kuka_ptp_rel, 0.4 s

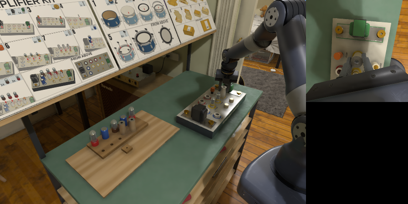R joints 24 50 74 -10 43 -146, 570 -255 102, 15 -19 -97, -78 -62 0, 31. Torso joints 542. Base. Camera -27 611 647, 71 -46 -54, -56 -83 -2

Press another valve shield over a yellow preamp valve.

PTP_REL {A1 -0.05, A2 -0.34, A3 -0.25, A4 0.09, A5 0.59, A6 -0.08}
GRIP(41.3)
